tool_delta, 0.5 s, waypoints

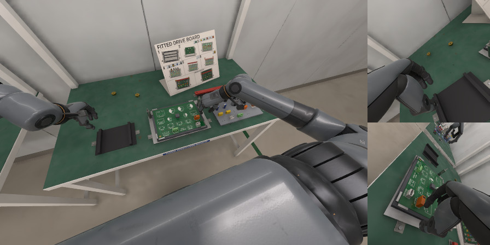R 119 515 421, -6 98 19, -100 -5 -8, 16, tips 17 24 123, 26 69 125, 6 44 74, -13 40 66. L -386 429 291, 0 100 0, 31 0 -95, 35, tips 17 -21 124, 26 -72 125, 6 -72 125, -13 -40 66. Base. Head -21 56. Camera 578, 0 83 56, 100 0 0

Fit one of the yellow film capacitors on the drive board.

R487403510500501499499t500500500i500500500m500500500r500500500 L500500500500500500500t500499500i500501500m500501500r500500500 B500500500 E500500
